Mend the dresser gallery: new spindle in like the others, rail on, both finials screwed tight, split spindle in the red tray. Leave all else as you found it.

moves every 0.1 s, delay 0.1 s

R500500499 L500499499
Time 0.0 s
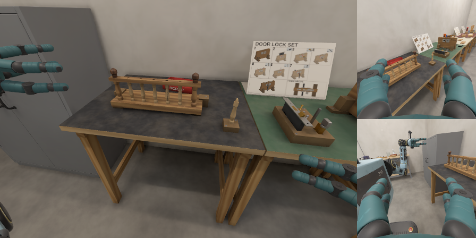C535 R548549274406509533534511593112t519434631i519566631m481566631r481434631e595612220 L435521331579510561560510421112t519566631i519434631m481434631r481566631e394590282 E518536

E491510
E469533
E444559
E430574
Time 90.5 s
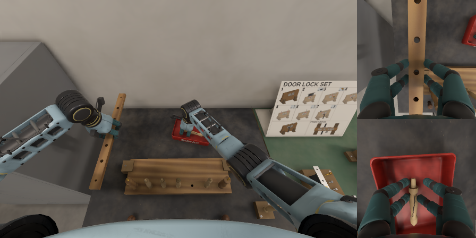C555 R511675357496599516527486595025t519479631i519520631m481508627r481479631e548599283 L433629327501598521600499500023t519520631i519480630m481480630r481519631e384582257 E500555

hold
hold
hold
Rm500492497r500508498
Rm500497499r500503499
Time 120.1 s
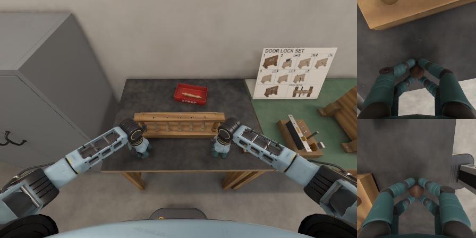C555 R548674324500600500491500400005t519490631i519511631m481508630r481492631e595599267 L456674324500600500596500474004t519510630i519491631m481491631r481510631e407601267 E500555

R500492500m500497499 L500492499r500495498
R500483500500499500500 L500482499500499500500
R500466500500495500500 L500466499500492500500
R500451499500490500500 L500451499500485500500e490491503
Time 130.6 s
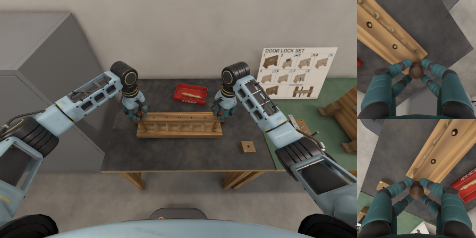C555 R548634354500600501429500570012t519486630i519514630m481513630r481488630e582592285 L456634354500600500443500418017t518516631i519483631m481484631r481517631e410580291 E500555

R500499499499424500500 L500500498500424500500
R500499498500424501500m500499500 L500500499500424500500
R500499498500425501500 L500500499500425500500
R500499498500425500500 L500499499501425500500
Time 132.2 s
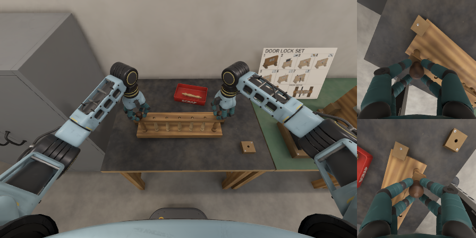C555 R548635354500600500544500410012t519486630i519514630m481512630r481490629e591580290 L456635353500600500581500558017t518516631i519483631m481484631r481517631e419592287 E500555

hold
hold
R500499499500502500500t499503501i500498501m500497501r500502502 L500499499500502500500t500495500i500505500m500505500r500496500
R500499499500505500500r500501502 L499498499500504500500
R500499499500512500500t500501501i500497501r500502501 L499498499500511500500t500495500i500505500m500505500r500495500
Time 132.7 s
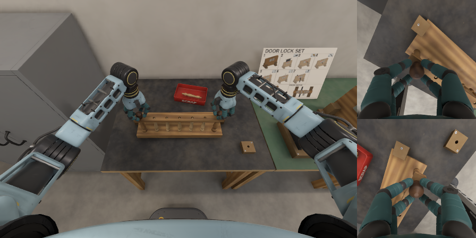C555 R548634354500600500543500410010t519487631i519514631m481511631r481490631e591580290 L456635354500600500582500557011t518513631i519486631m481487631r481514631e419592287 E500555

R500499499500520500500t500497500i500502500m500501500r500504500 L499498499500519500500t500501500i500505500m500505500r500495500
R500498498500534500500m500501500r500505500 L500498499500534500500i500505500m500505500r500495500
R500498498500547500500r500505500 L500498499500547500500i500501500m500505500r500500501
R500499499500560500500t500504499i500495499m500495498r500503498 L500499499500560500500t500496499i500503499m500502499r500497499
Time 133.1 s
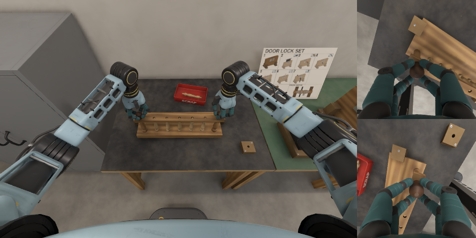C555 R548634354500600500514500401015t519484631i519515631m481512631r481493631e590581289 L456634353499600500595501531010t519514631i519489632m481492631r481511632e418590288 E500555

R501499499500568500500t500508498i500489497m500490496r500506496 L500499500500568500500t500492497i500509496m500505497r500492496e490487506
R501500499500572500500t500511496i500485495m500486494r500510494 L500499499500572500500t500490496i500514493m500510494r500487493
R501499499500574500500 L500499499500574499500m500510495
R501499498500575500500 L500498499500575499500i500513494m500510495r500490496
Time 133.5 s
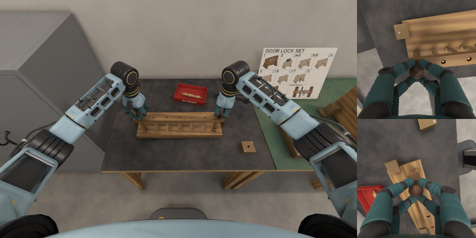C555 R548634354500600500452500412006t519489630i519510630m481508630r481495630e588584288 L456634353499600500595501468004t519511630i519490631m481494630r481508629e415587289 E500555

R501499498500576500500i500490496 L501498499500576499500m500509496r500492497
R501499498500576500500t499506498 L501498499500576500500m500508496
R501499498500576500500 L501498499500576500500i500512495e495486506
R501499498500576500500 L501498498500576500500
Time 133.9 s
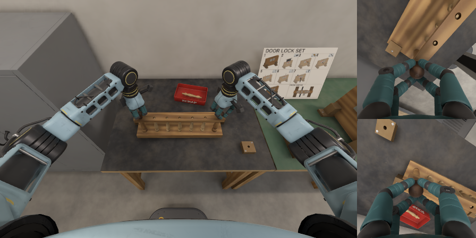C555 R548634354500600500403500475005t519489630i519510630m481507630r481495630e586588287 L456634353500600500542500409004t519510630i519491630m481494629r481507630e412583289 E500555

R501499497500576500500 L501498498500576500500
R500499497500576500500 L501498498500575500500
R500499497500576500500 L501498498499575500500
R500499497500575500500 L500498498500576501500
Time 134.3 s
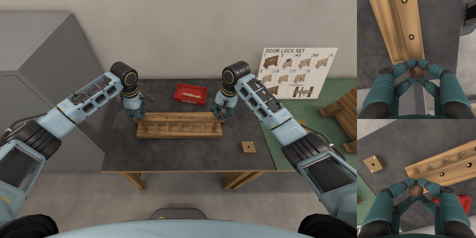C555 R548634354500600500415500553005t519489630i519510630m481507630r481495630e582592285 L456635353500600500463500407004t519510630i519490631m481494629r481507630e411580290 E500555

R500499497500575500500 L500498497500576501500
R499499497500575500500 L500498497500576500500
R499499497500576500500 L500498498499576500500e498488505
R499499497500576500500 L500498498499576500500
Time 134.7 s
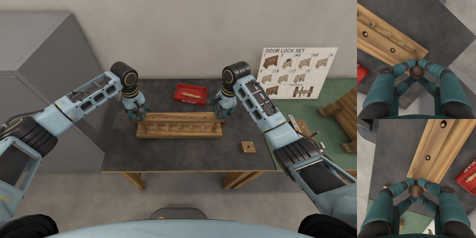C555 R548634354500600500490500599005t519489630i519510630m481507630r481495630e577596283 L456635353500600500404500473004t519510630i519491631m481494629r481507630e409577291 E500555

R499499497500576500500 L499498498500575500500t499493498i500513494r500493497
R498499498500576500500 L499498498500575500500
R498499498500576500500 L499498498500575500500
R498499498500575500500r500508496 L499499498500576500500
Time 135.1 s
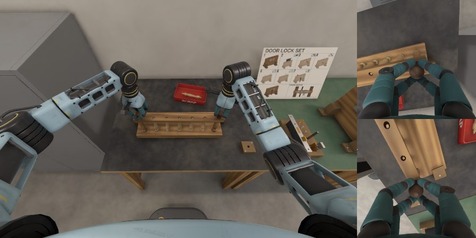C555 R548634354499600500558500582005t519489630i519510630m481507630r481495630e570599282 L456634353500600500409500542003t519510630i519491631m481494629r481507630e408574293 E500555

R498499498500575499500 L499499498500576500500
R498499498500575499500e476504498 L499499498500576500500
R498499499500576499500 L499499498500576500500
R498499499500576499500 L499499499500576500500
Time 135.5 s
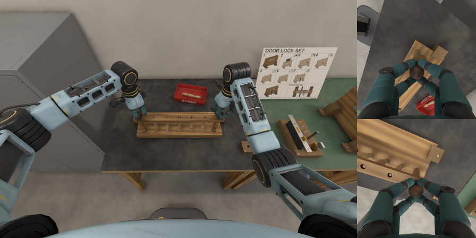C555 R548634354499600500600501505004t519489630i519510630m481507630r481495630e563601281 L456635354500600500478500598003t519510630i519491631m481494629r481507630e408573294 E500555

R498499499500572500500 L499499499501572500500e499491503
R498499499500553500500 L499499499501553500500
L499498499500531500500
R499499500500513499500
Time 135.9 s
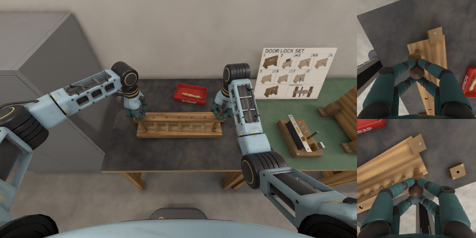C555 R548635354499600500583501444004t519489630i519510630m481507630r481495630e556602281 L456635354500600500540500592003t519510630i519491631m481494629r481507630e408570294 E500555

hold
hold
hold
R499499500501498500500t500505499i500492497m500492497r500506498 L499499499501498500500t499495497i501510495m501506497r501495498
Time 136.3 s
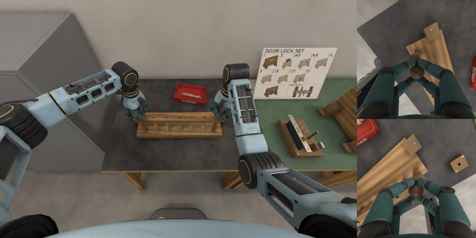C555 R548635354500600500581500441004t519489630i519510630m481507630r481495630e556602281 L456635354500600500544500590003t519510630i519491631m481494629r481507630e408570294 E500555

R499499500501495500500t500502499i500497499m500497499r500502499 L499499499501495500500t500498499i500504498m500502499r500498499
R499499499501488500500t500499500i500501500m500501500r500499500 L499499499500488500500t500501500i500499500m500499500r500501500
R499500500500480500500t500496500i500503500m500503500r500497500 L499499500500480500500t500503500i500497500m500497500r500503500
R499500500500466500500t500496500i500503500m500504500r500496500 L499499500500466500500t500504500i500495500m500495500r500505500
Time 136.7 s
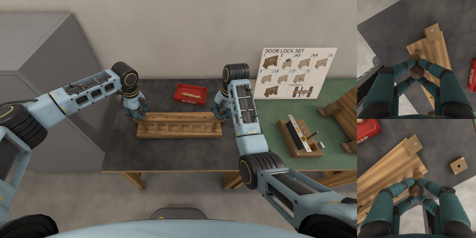C555 R548634354500600500586500449008t519488630i519512631m481509630r481494630e557602281 L456635354500600500536500593007t519512631i519489631m481493630r481508630e408571294 E500555

R500500500500452500500 L499499500500452500500
R500499499500440500500 L499499499500439500500t500502500
R500499499500432501500t500501500i500500499r500498500e527495505 L500499499500431500500r500502500
R500499499500427501500 L500499499500427500500
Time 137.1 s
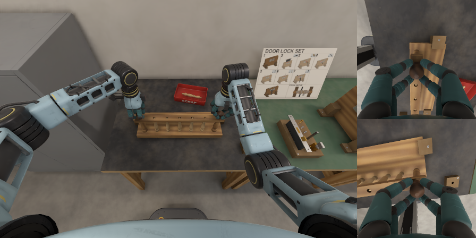C555 R548635354501600500600499503014t519485630i519515631m481512630r481490630e562601281 L456634354500600500479500598014t519515630i519485631m481487630r481513630e408572294 E500555

R501499499500425501500 L500500499500426500500
R501499499500424501500m500500499r500501499 L500500499500425500500e503505499
R501499499500424501500 L500500499501424500500m500502499r500499500
R500499499500425501500i500499500 L500500499501424500500
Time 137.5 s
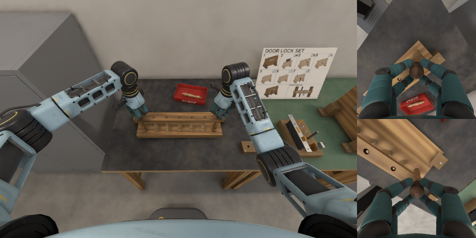C555 R548634354500600500567500574012t519486630i519515630m481512630r481490630e570599283 L456635354500600500415500553014t519515630i519485631m481487630r481514630e409574293 E500555

R500500499500425500500 L500499499500424500500
R500499499500425500500r500502500 L500499498500424500500m500502499
R500499499500424500500 L499499499500424500500
R500499499500424501500 L500500499500425500500
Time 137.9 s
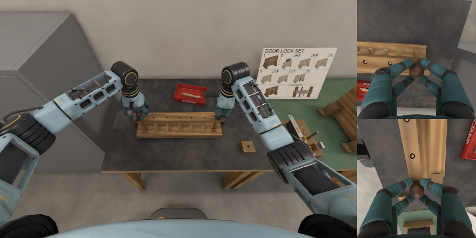C555 R548634354500600501482500598012t519486630i519514630m481513629r481489630e577596284 L456634354500600500406500465014t519515630i519485631m481489629r481513630e409577292 E500555

R499499499500424501500m500499500r500503499 L499500498500425500500e504507498
R499499499500425500500 L500499498501425500500
R500499499500425500500 L499499498501424500500
R499499498500425500500r500504499 L500499498501424500500m500501500
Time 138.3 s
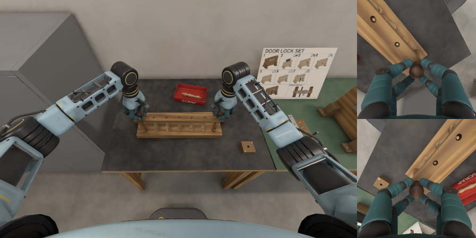C555 R548635354500600501422500563011t519486630i519514630m481512630r481489630e582592285 L456635354499600500451500413014t519515630i519485631m481489629r481513630e410580291 E500555

R499499498499424500500 L499500498501424500500
R500499498500424500500m500499501 L500500498501424500500
R500499498500424500500r500504498 L500500498500425500500e507509498
R500499498500425500500r500505498 L500499499500425500500
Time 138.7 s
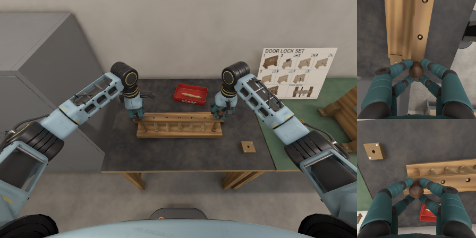C555 R548635354500600500403500477011t519486630i519514630m481512630r481490630e586588287 L456635353500600500540500408014t519515630i519485631m481489630r481513630e412583290 E500555

R499499498500425500500 L500499498500425500500m500502500
R500499498500425500500r500505498 L500499499501424500500
R500500498500424500500m500500499 L500499498501424500500
R501499498500424500500m500501499r500504498 L500499498501424500500
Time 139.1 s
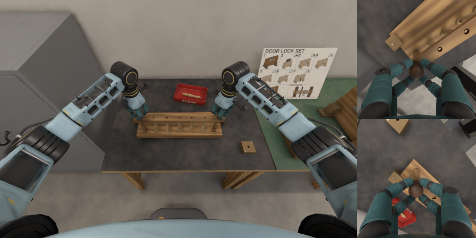C555 R548634354500600500441500419012t519486630i519514630m481511630r481491630e589584288 L456635354500600500590500456014t519515630i519485631m481489630r481513630e415587289 E500555

R501499498500424500500 L500500499501424500500m500501500e510511497
R500499499500424500500m500501500 L500500499500424500500
R501499499500428500500 L500500499500428500500
R501499499500447500500t499500500 L501499499500447500500
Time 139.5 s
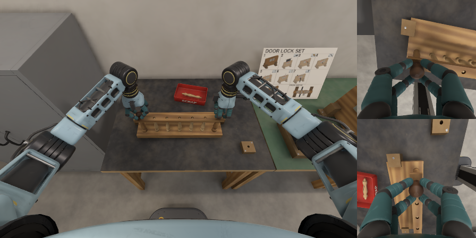C555 R548634354500600500527500404012t519486630i519514630m481512630r481492629e590581289 L456634354501600500590500543014t519515630i519485631m481489630r481513630e418590288 E500555

Rr500502499 L500499499500469501500m500500499
hold
hold
Rr500502499
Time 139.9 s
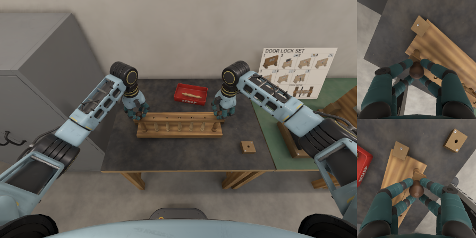C555 R548634354500600500543500410012t518486630i519514630m481512630r481491629e591580290 L456634354500600500581500559014t519515630i519485631m481488630r481513630e419592287 E500555

hold
Rt500503501i500497501m500498501r500502501 Lt499496500i500504500m500497501r500503501
R500500498500501500500r500501502 L500500499500502500500
R500500498500504500500t500501501i500497501 L500500499500505500500i500504500
R500500498500511500500t500498500i500502500m500496501r500503501 L500500498500511500500t500496500i500504500m500498501
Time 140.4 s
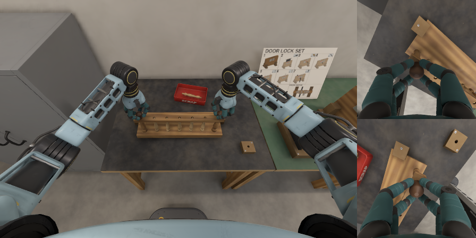C555 R548634354500600500542500409009t519487632i519513631m481511631r481491631e591580290 L456634354500600500582500557008t518512631i519488631m481486630r481515631e419591287 E500555

R500500499500520500500m500496500r500505500 L500499498500519500500t500501500i500504500
R500499499500534500500t500503499i500497499m500499499r500502499 L500499498500534500500i500504500
R501499499500547500500t500507498i500491497m500495497r500506497 L501499498500547500500i500505500
R501499499500560500500t500511496i500486495m500491495r500510494 L501499498500560500500t500498499i500502499m500503499r500498499e490487505
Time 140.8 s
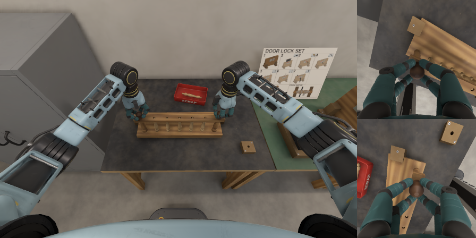C555 R548634354500600500506500400008t519488631i519512631m481509630r481494631e590581289 L456634354499600500597501523006t519513631i519491632m481485631r481515631e418590287 E500555

R501499499500568500500t500510496i500486494m500488494r500511494 L501499499500568500500t500494498i500507496m500508497r500493497
R501499498500572500500i500487495 L500499498500573500500t500492497i500512494m500512495r500488496
R500499498500574500500m500490495 L500499498500575499500t500493498i500513494m500511496r500489496
R500499498500575500500r500509495 L500499498500575499500
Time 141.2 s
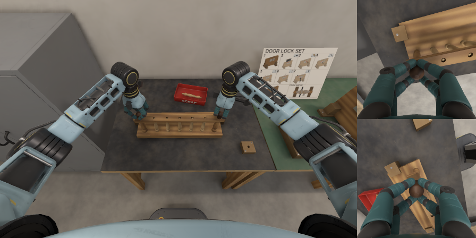C555 R548635353499600500443500418004t519490630i519510630m481507630r481495630e589584288 L456635353499600500591501458000t519508629i519493630m481491629r481511629e415586288 E500555

R501499498500576500500 L501499498499575500500t500495498
R501499498500576500500 L500499498499575500500m500508497r500491497
R500499497500576500500 L500499498500576500500t499495498i500511495
R500499497500576500500 L500499497500576500500e494487506
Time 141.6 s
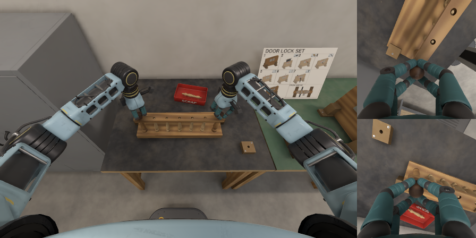C555 R548635354499600500400499495004t519490630i519510630m481507629r481495630e586588286 L456635353500600500522500403000t519508629i519493630m481492629r481510629e412583290 E500555

R500499497500576500500 L500499497500576500500
R500499497499576500500 L500499498500575500500
R500499497499576500500 L499499498499575500500
R499499497500575500500 L499499498499576500500
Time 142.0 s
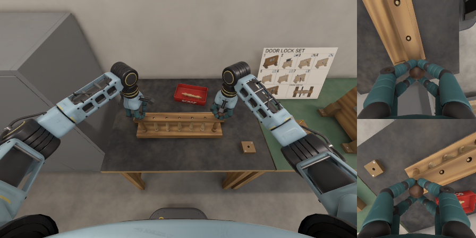C555 R548635354499600500421500561003t519490630i519510631m481507629r481495630e582592285 L456635353500600500454500411000t519507629i519493630m481491629r481510629e410580291 E500555

R499499497500575500500 L499499498500576500500
R499499497500575500500 L499499498500576500500
R499499497500576500500 L499499498500576500500
R499499497500576499500m500490495r501508496 L499499498500576500500
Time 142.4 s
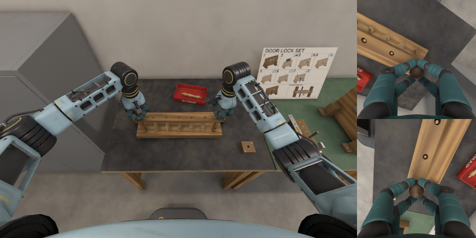C555 R548635354499600500490500599003t519490630i519510631m481507629r481495630e577596284 L456635353500600500404500473000t519508629i519493630m481491629r481510629e409577292 E500555

R498499498500576500500 L499499498500575500500e499489505
R498499498500576500500 L499499498500575500500
R498499498500576500500 L499499499500575500500
R498499498500575500500e478506498 L499499499500576500500
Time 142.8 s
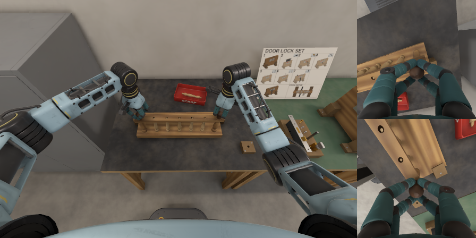C555 R548635354499600500573500568003t519490630i519510631m481507629r481495630e570599282 L456635353500600500420500559000t519508629i519493630m481492629r481510630e408574293 E500555

R498499498499575500500 L499499499500576500500
R498499499500575500500 L500499499500576501500
R499499499500576500500 L500499499500576501500
R499499499500576499500 L500499499500576500500
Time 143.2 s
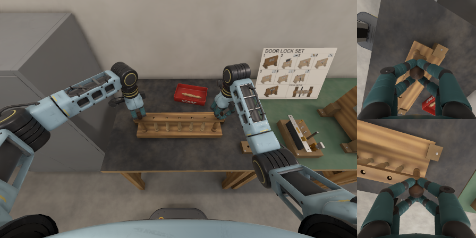C555 R548635354499600500600501505003t519490630i519510631m481507629r481495630e564601281 L456635354500600500478500598000t519508629i519493630m481492629r481510630e408572294 E500555

R499499499499572499500t499506498i501488495m500490496r501508497 L500499499500572500500
R499499499500553499500 L500499499500553500500
R499499499500531500500 L500499499500531500500
hold
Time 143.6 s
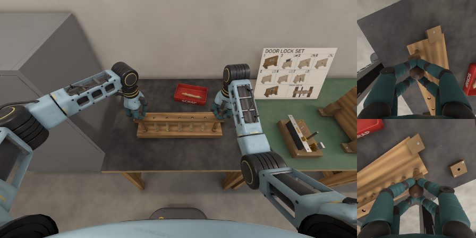C555 R548635354500600500583500444003t519490630i519509631m481507630r481495630e557602280 L456635354500600500540500592000t519508629i519493630m481492629r481510630e408571294 E500555

Ri501488494r501508496 Lt500496499i500510496m500506498r500493497
Rt499504498i501492496m500494497r501504498 Lt500497499i500508497m500504498r500495498
Ri501492496r501504498
Rt499503499i501494497m500495498r501503499 Lt499497499
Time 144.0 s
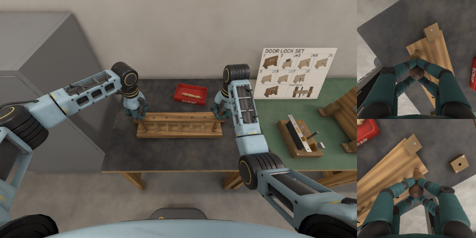C555 R548635354499600500581501441004t519490630i519510630m481507630r481495630e556602280 L456635354500600500544500590000t519508630i519493631m481491629r481510630e408571294 E500555

R499499499500498500500t500501499i500498499m500498499r500501499 L500499499500498500500t499500500i500504498m500502499r500498499
R500499499500495500500t500499500i500501500m500501500r500499500 L500499499500496500500t499505501i500496500m500497501r500502501
R500499499500489500500t500497500i500503500m500503500r500497500 L500500499500489500500t499508501i500491500m500493501r500506501
R500499499500481500500t500495500i500504500m500505500r500495500 L500500499501481500500t499508501i500490500m500493501r500506501
R500499499500467500500r500495500e515498504 L500500499501466500500t500506501i500491501m500493502r500506502e501500501
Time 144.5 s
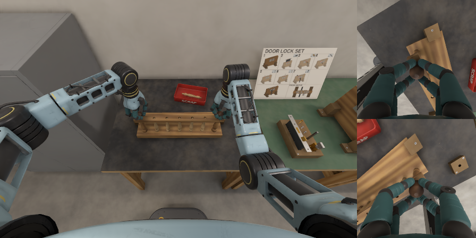C555 R548635354499600500586500449011t519487630i519513631m481510630r481492630e557602280 L456635354500600500535500594012t518515631i519487631m481486630r481514631e408571294 E500555

R500499499500453500500t500497500i500502500 L500499499500453500500i500496501m500497501r500503501
R501499499500440500500t500500501r500497500 L501499499500440500500t500501500i500499500r500501500
R501500499500432500500t500501500r500499500 L501499498500432500500t500499500i500501500
R501500499500427500500t500501500 L501499498500427500500
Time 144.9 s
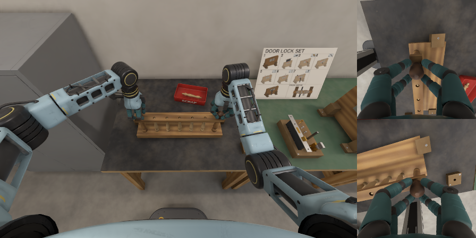C555 R548635354500600500600500494015t519485631i519516631m481513630r481489630e563601281 L456635354500600500489500599019t518517631i519483631m481483631r481517631e408572294 E500555

R501500499500426501500 L500499498500426500500
R501499499500425501500i500499500 L500500499500425500500
R501499499500425501500 L500500499500425500500e503506499
R501499499500425501500 L500500499501424500500
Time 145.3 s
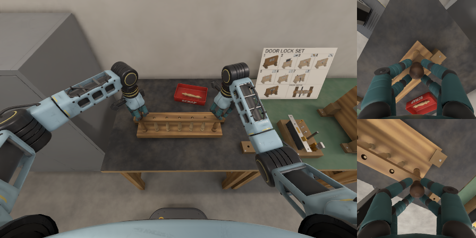C555 R548635354500600500567500574014t519485631i519515631m481513630r481488630e571599283 L456635354500600500415500553017t518516631i519484631m481483631r481517631e409574293 E500555

R500500499500425501500 L500499499501424500500
R500499499500424501500r500501500 L500499499500424500500
R500499499500424501500 L500500499500424500500
R500499498500424500500 L500499499500424500500
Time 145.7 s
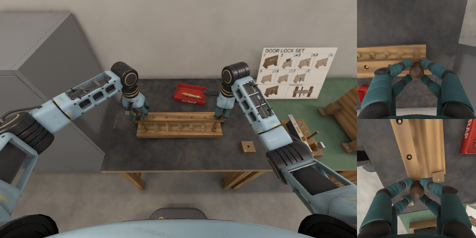C555 R548634354500600500492500600013t519485631i519515631m481513630r481488631e577596284 L456635354500600500403500475017t518516631i519484631m481483631r481517631e409577292 E500555

R500499499500425500500 L500500499500425500500
R500500499500425500500 L500499498501425500500e504507498
R500499499500425500500 L499500498501425500500
R500500498500424500500r500503499 L499499499501424500500
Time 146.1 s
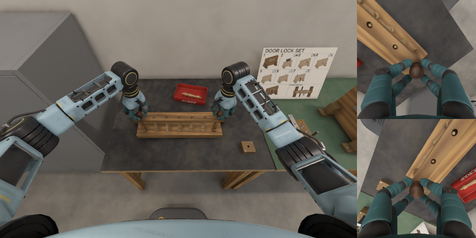C555 R548635354500600500429500570013t519485631i519515631m481513630r481487631e582592286 L456635354500600500443500418017t518516631i519484631m481483631r481517631e410579291 E500555

R500499498500424500500 L499500499501424500500
R500499498500424500500 L500500499500424500500
R500499499500425500500 L500499499500424500500
R500499499500425500500r500503499 L500499498501424500500e507509498
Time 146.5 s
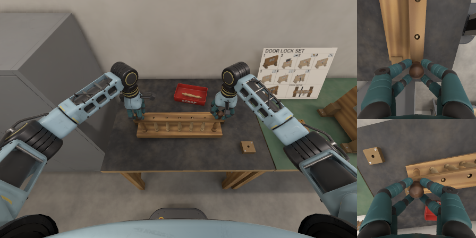C555 R548635354500600501401500486013t519485631i519515631m481513630r481488631e586588287 L456635354500600500530500405017t518516631i519484631m481483631r481517631e412583290 E500555

R500499498500425500500 L500499498501425500500
R500499498500424500500r500503499 L500499498501425500500
R500499498500424500500 L500500498501425500500
R500499499500424500500 L500500499500424500500
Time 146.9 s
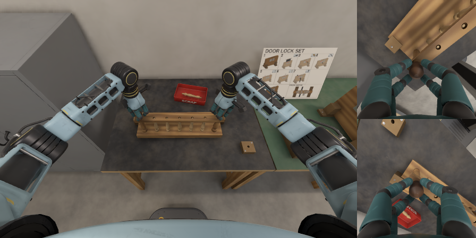C555 R548635354500600500442500419013t519485631i519515631m481513630r481489630e589584288 L456635354500600500590500456017t518516631i519484631m481483631r481517631e414586289 E500555

R500499498500425500500 L500500499500424500500e510511497
R500499498500425500500 L500499499500424500500
R500499498500428500500 L500500498500428501500
R500499499500447500500 L500499498501447501500
